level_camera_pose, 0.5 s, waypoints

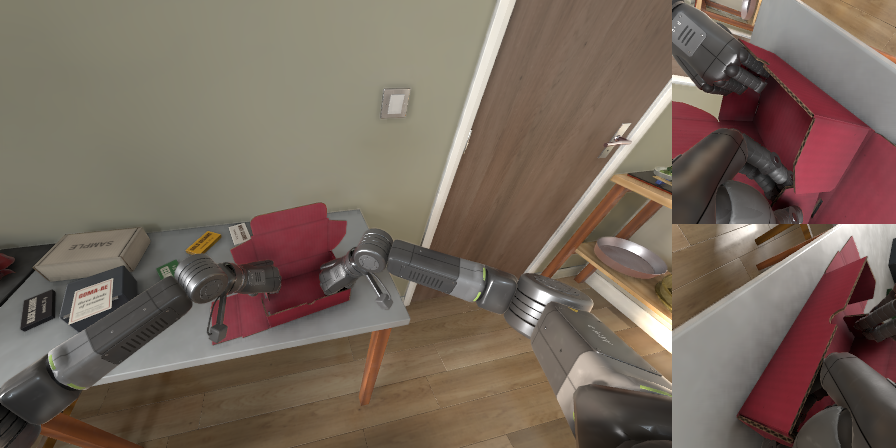R 17 572 421, 14 86 49, -93 28 -24, 4, tips 17 29 124, 23 48 123, 6 49 119, -10 44 56, -22 42 50. L -181 551 401, -21 85 49, -96 -8 -27, 0, tips 16 -37 124, 24 -54 125, 7 -49 124, -10 -43 56, -22 -42 51. Base. Head -14 37. Camera 1390, 1 63 77, 100 -1 0
R504643355514586549407528476004t500500500i500500500m500500500r500500500l500500500 L455638350479585549404492473000t500500500i500500500m500500500r500500500l500500500 B500500500 E500500

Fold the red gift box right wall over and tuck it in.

R505645355517586549408531477000t501531488i498492497m500497498 L454638350480585548404492473020t500510500i500490500m500485500r500501504l501501503
